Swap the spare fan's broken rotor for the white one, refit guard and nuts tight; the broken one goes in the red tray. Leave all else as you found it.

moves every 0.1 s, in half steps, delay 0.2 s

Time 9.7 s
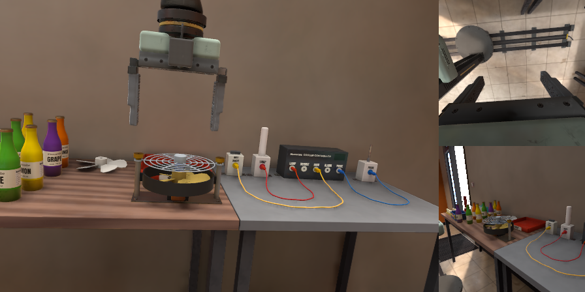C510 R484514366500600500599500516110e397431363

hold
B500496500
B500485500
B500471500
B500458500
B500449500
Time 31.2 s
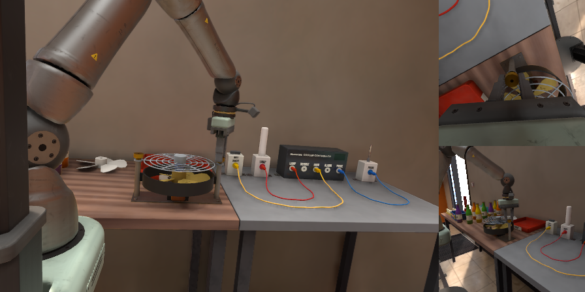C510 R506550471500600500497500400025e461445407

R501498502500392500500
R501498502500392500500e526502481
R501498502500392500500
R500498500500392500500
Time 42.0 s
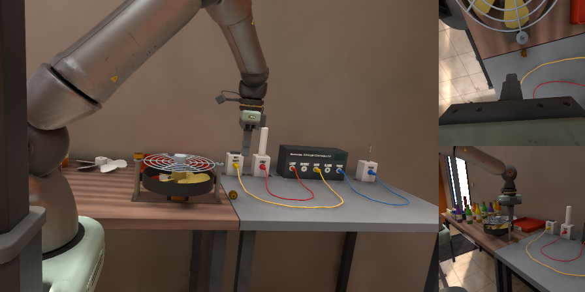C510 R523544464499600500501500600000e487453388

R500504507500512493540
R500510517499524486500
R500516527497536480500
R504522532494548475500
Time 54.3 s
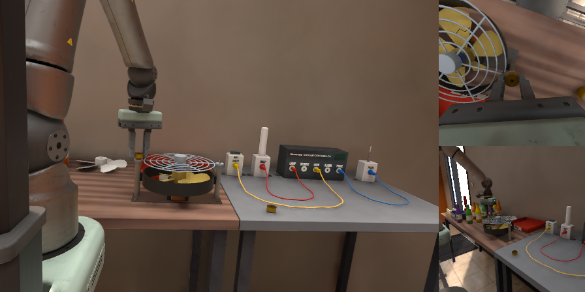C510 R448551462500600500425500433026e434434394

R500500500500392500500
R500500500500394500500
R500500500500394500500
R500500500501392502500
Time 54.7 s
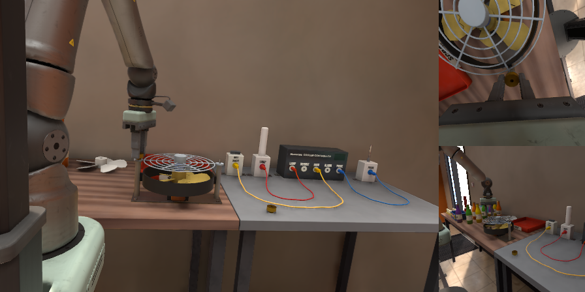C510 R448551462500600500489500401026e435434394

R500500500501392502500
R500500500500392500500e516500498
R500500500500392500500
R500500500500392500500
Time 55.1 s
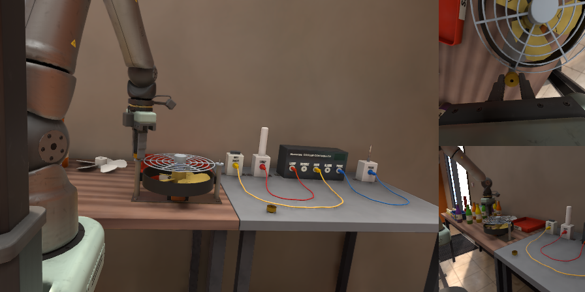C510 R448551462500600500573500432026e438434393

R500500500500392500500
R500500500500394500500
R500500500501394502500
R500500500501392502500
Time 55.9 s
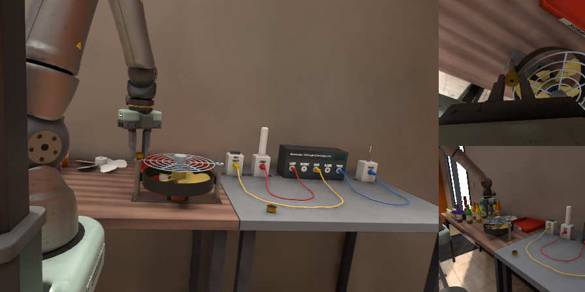C510 R448551462500600500561500579026e442434392

R500500500500392500500
R500500500500392500500
R500500500500392500500
R500500500500392500500
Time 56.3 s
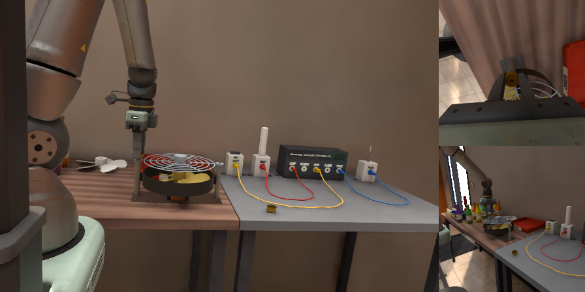C510 R448551462500600500482500598026e446434392

R500500500500394500500
R500500500500396500500
R500500500500408500500
R500500500500430500510
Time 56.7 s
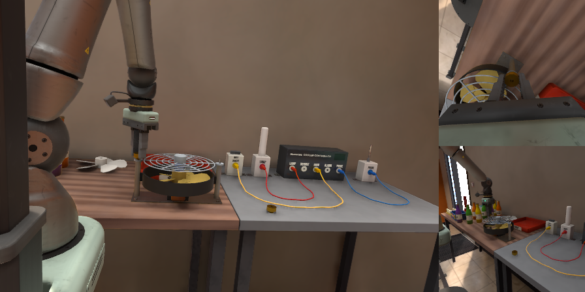C510 R448551462500600500416500554026e450435391

R500500500500472500509
R500500500500514500500
R500502500500550500500
R500502500500574500500
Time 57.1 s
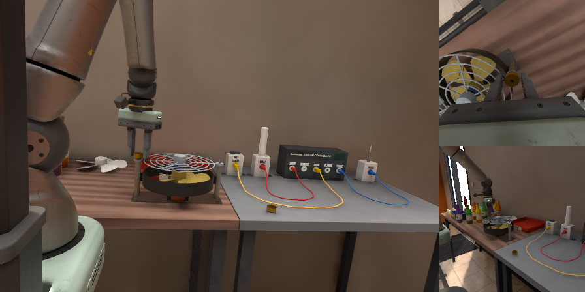C510 R448551462500600500405500532035e451435391

R500500500500580500500
R500498500500580500500
R500500500500570500500
R500500500500556500500
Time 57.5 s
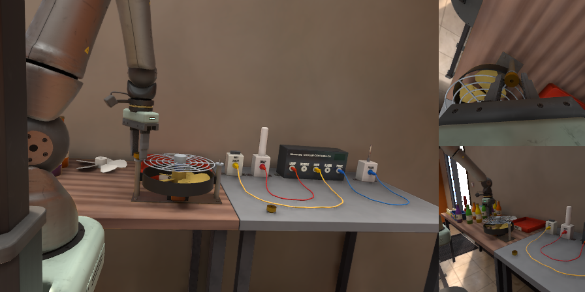C510 R448551462500600500439500579035e448435392

R500500500500532500500
R500500500
hold
hold
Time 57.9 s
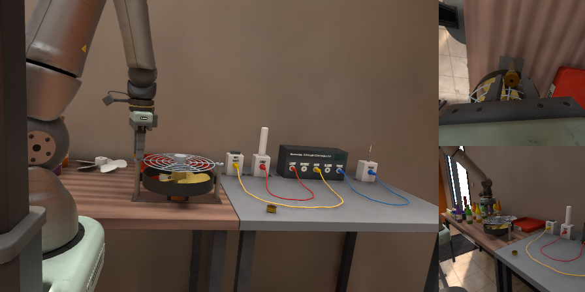C510 R447551462500600500463500593035e446434392

R500500500500514500500
R500500500500534500500
R500500500499564498500
R500500500499590498500
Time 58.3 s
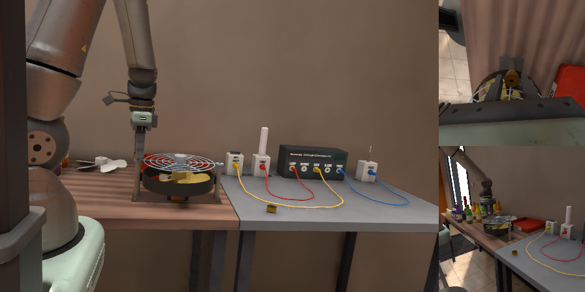C510 R448551462500600500474500597035e446434392

R500500500500600500500
R500500500500602500500
R500500500500602500500
R500500500500602500500e494500499
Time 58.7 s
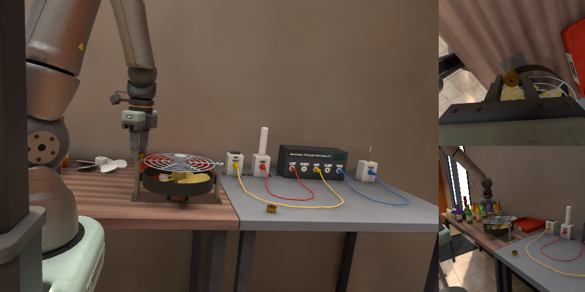C510 R448551462500600500546500589035e442434393

R500500500500600500500
R500500500500602500500
R500498500500602500500
R500500500500602500500
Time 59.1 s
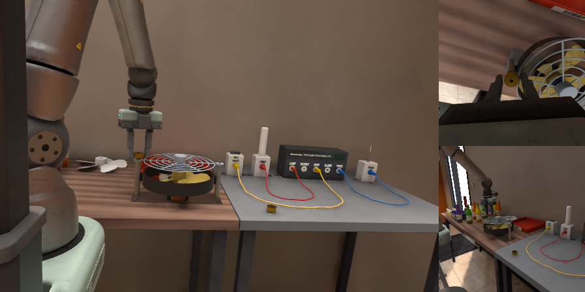C510 R448551462500600500595500530035e440434393

R500500500500602500500
R500500500500602500500
R500500500500602500500
R500500500500602500500
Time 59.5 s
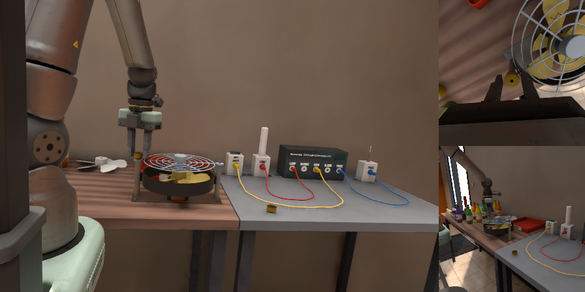C510 R448551462500600500588500453035e438434393

R500500500500602500500
R500500500500602500500
R500500500500602500500
R500500500500602500500
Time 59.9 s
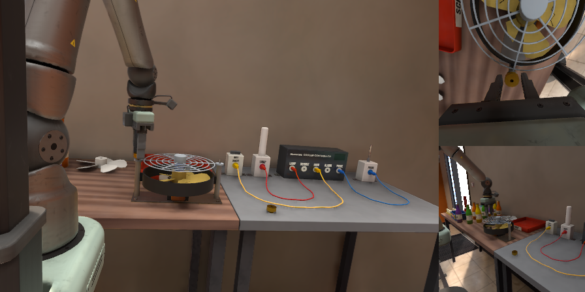C510 R448551462500600500538500408035e436434393

R500500500500602500500
R500500500500602500500
R500500500500602500500
R500500500500602500500e500500503
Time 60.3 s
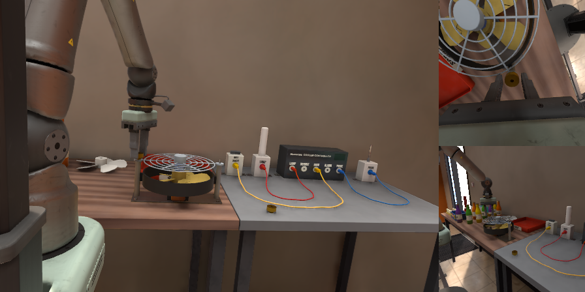C510 R448551462500600500452500412035e434433394

R500500500500602500500
R500500500500600500500
R498500501500586500500
R500500500500564500465
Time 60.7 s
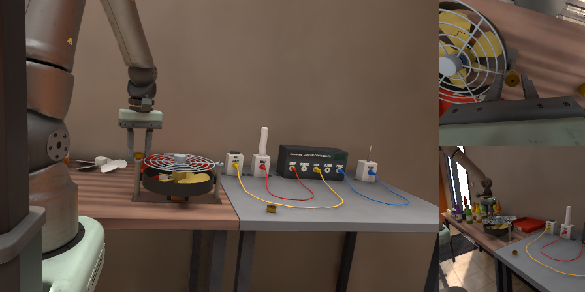C510 R447551462500600500404500472035e433433394

R502500499500522500500
R500500500500478500500
R500500500500436500500
R500500500500404500500
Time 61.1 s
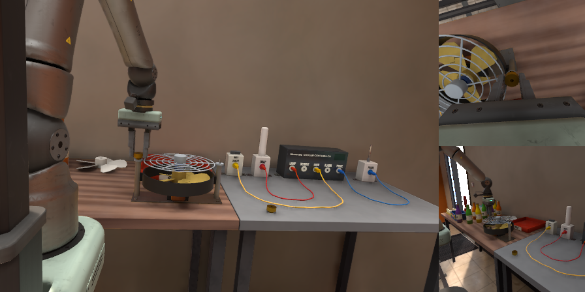C510 R448551462500600500400500491026e432433394

R500500500500394500500
R500500500500392500500
R500500500500392500500
R500500500500392500500
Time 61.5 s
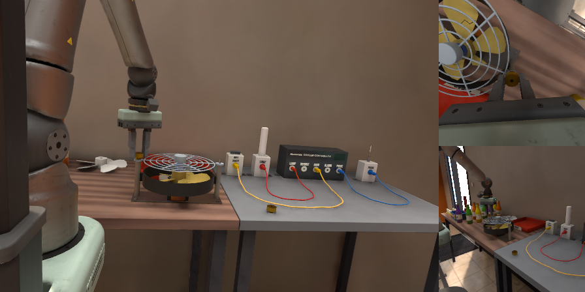C510 R447551462500600500436500423026e434433394

R500500500500392500500
R500500500500392500500
R500500500500392500500
R500500500500394500500e515502496
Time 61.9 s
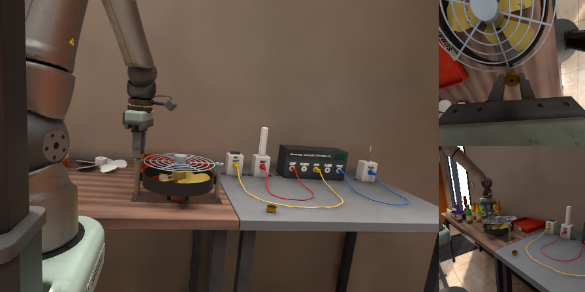C510 R447551462500600500514500401026e435433394

R500500500500392500500
R500500500500392500500
R500500500500392500500
R500500500500392500500
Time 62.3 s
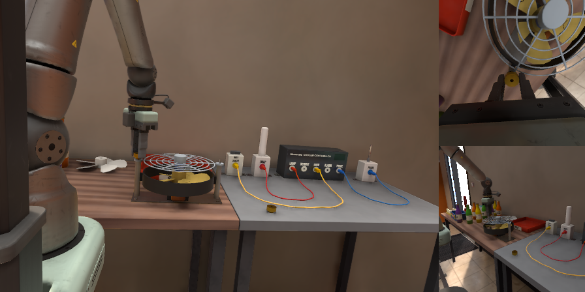C510 R447551462500600500576500435026e437434393

R500500500500392500500
R500500500498392501500
R500500500498392501500
R500500500500392500500
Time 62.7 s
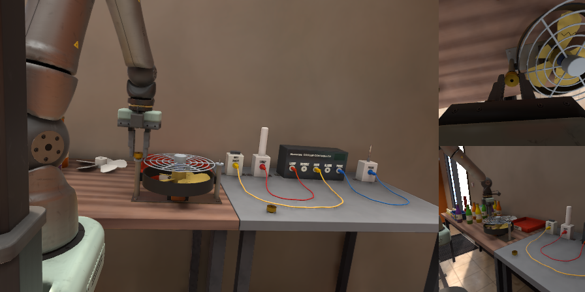C510 R448551462500600500597500523026e440434393

R500500500501394502500
R500500500501394502500e520502497
R500500500500392500500
R500500500500392500500
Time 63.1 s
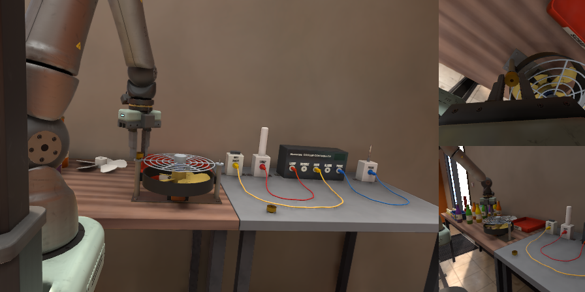C510 R448551462500600500549500587026e443434392

R500500500500392500500
R500500500500392500500
R500500500500392500500
R500500500500392500500
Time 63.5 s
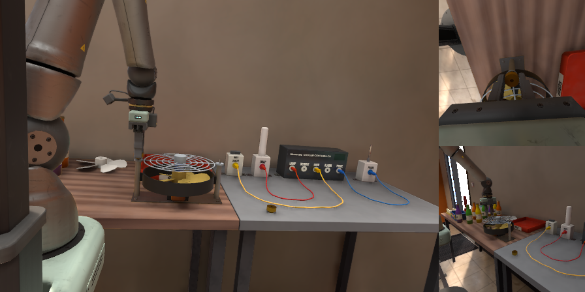C510 R448550462500600500478500597026e445434392

R500500500500392500500
R500500500500396500500
R500500500500410500500e528508497
R500500500500428500500
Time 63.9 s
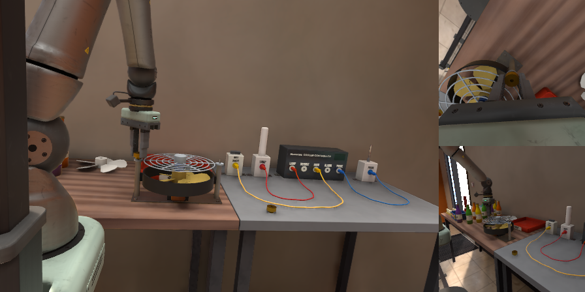C510 R448550462500600500413500549026e449435391

R500500500500458500500e522506499
hold
hold
R500500500500518500510
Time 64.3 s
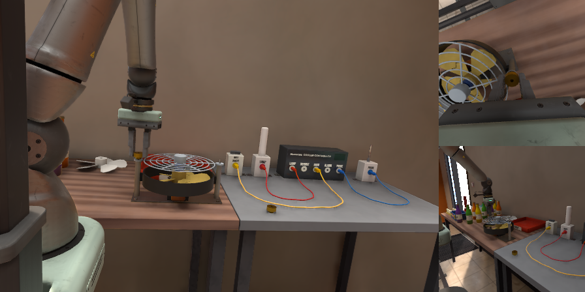C510 R448550462500600500400500507026e455436390

R500500500500538500509
R500500500500566500500
R500500500500594500500
R500500500500606500500
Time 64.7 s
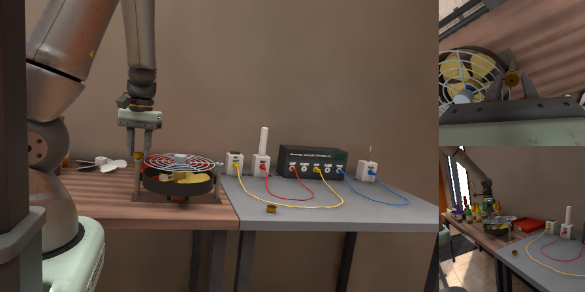C510 R448550462500600500404500527035e453436391

R500500500500608500500
R500500500500608500500
R500500500500608500500
R500500500500606500500
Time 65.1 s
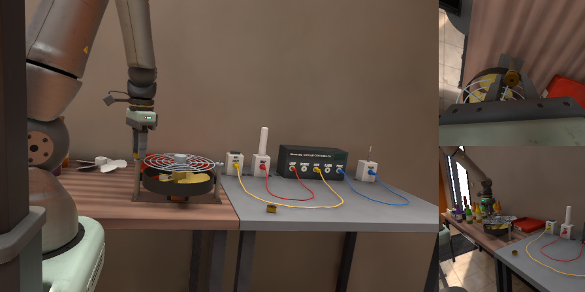C510 R448550462500600500463500593035e447434392

R499500498498608501500
R500500500498608501500
R500500500499606498500
R500500500499606498500
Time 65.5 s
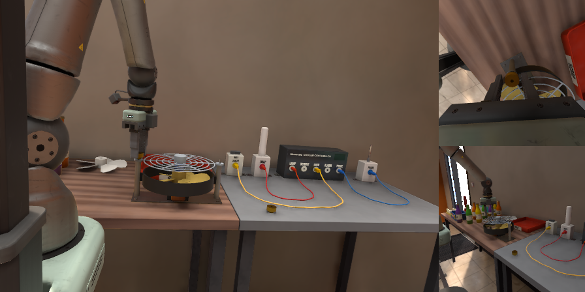C510 R448550462499600500544500590035e443434392

R500500500500608500500
R500500500500608500500
R500500500500608500500
R500500500500608500500
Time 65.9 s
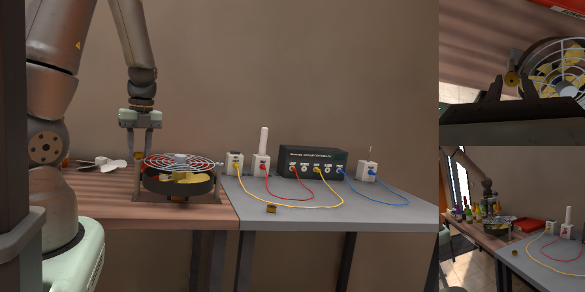C510 R448551462500600500593500538035e441434393

R500500500500608500500
R500500500500606500500e498500501
R500500500500606500500
R502500499500608500500
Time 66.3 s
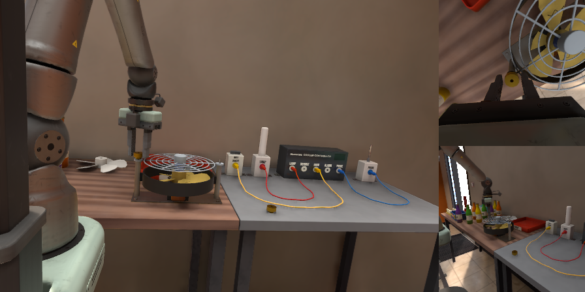C510 R447550462500600500590500456035e438434393

R498500501500608500500
R500500500500608500500
R500500500500608500500
R500500500500606500500
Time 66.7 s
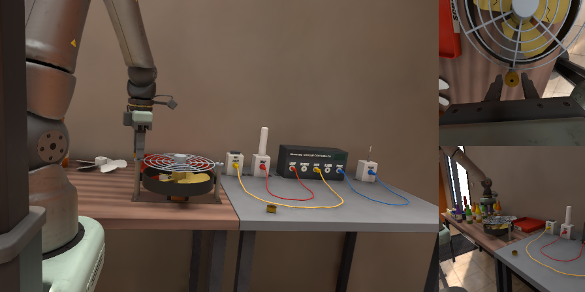C510 R448550462500600500518500402035e436433393

R500500500500606500500
R500500500500608500500
R500500500500608500500
R500500500500608500500
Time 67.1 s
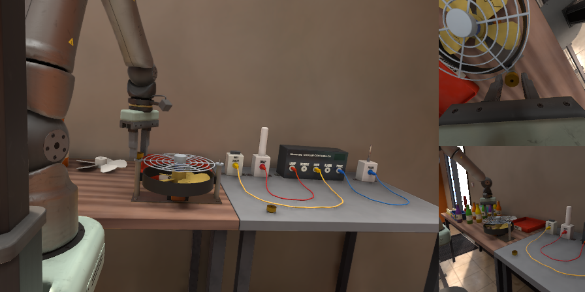C510 R448550462500600500440500420035e434433394

R500500500500606500500
R500500500500590500500
R500500500500568500464
R500500500500524500500
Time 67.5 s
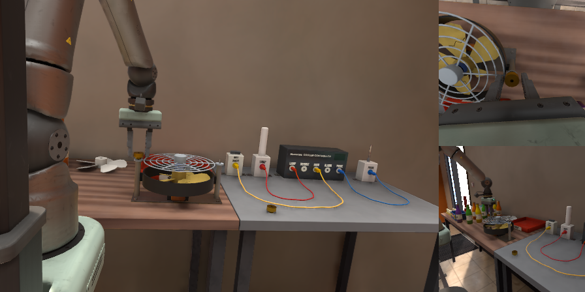C510 R448550462500600500401500486035e432433394

R500500500500478500500
R500500500500436500500
R500500500500406500500
R500500500500394500500e516500498
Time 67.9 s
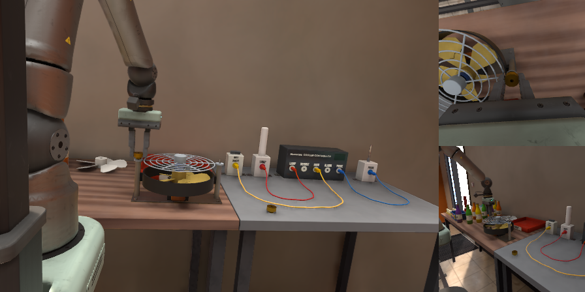C510 R448550462500600500401500483025e432433394

R500500500500392500500
R500500500500392500500
R500500500500392500500
R500500500500392500500
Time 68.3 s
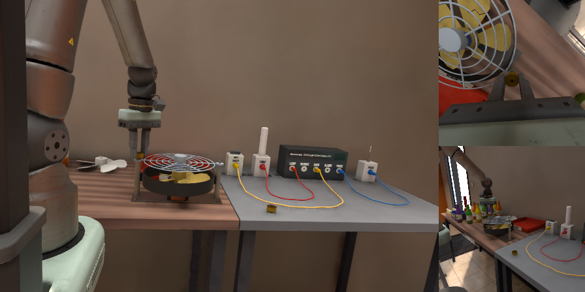C510 R447550462500600500453500412025e435433394

R500500500500392500500
R500498500500394500500
R500498500500392500500
R500498500500392500500
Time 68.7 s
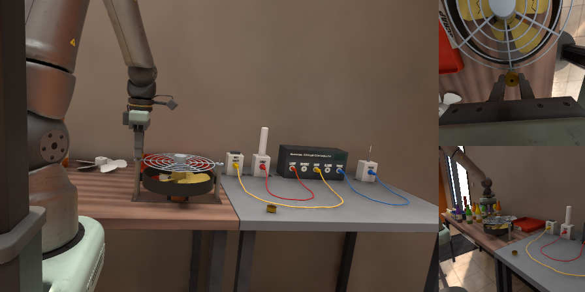C510 R447550462500600500534500406025e436433393

R500498500500392500500
R500498500500392500500
R500498500500392500500
R500498500500392500500
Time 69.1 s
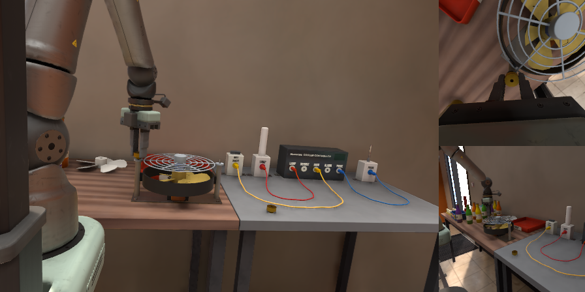C510 R448550462500600500592500462025e438433393

R500498500500394500500e516502495
R500498500500394500500
R500498500500392500500
R500496500500392500500
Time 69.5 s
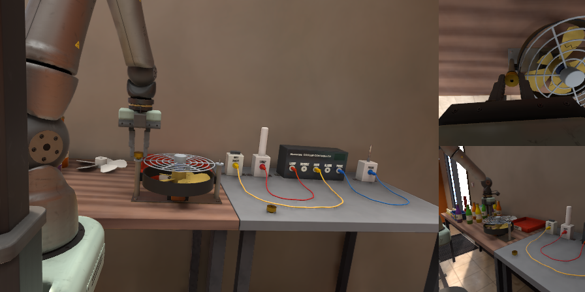C510 R448550462500600500591500542025e441434392

R500496500498392501500
R500496500500392500500
R500496500500392500500
R500496500500392500500
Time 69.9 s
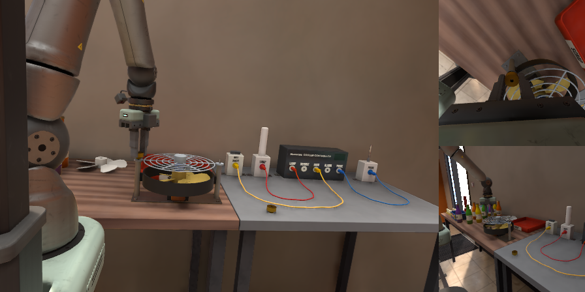C510 R448550462500600500529500596025e443434392

R500496500500392500500
R500496500500392500500e522502496
R500496500500394500500
R500496500498394501500
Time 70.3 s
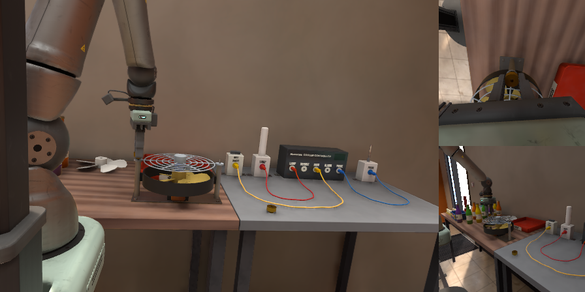C510 R448550462500600500448500586025e447434391

R500496500500394500500
R500496500500408500500
R500496500500428500500e524506495
R500496500500460500500
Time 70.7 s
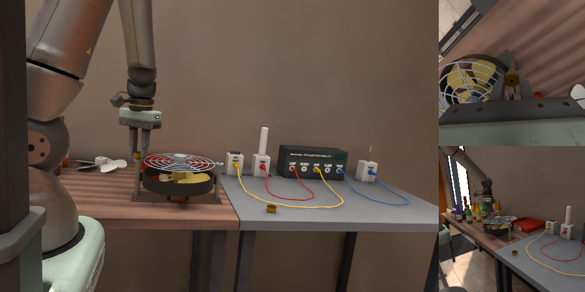C510 R448550462500600500403500525025e452435391

R500496500500488500500
R500496500500498500500
hold
R500496500500504500510
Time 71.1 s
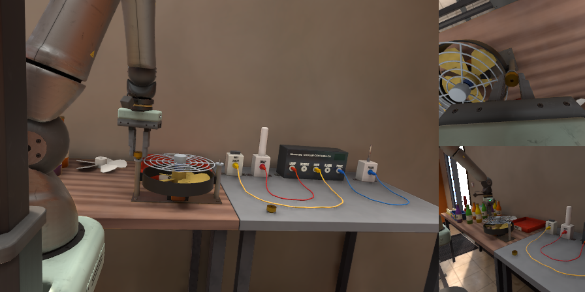C510 R448550462500600500400500507025e454436390

R500496500500516500500
R500496500500536500500
R500500500500568500500
R500502500500594500500
R499500498500604500500
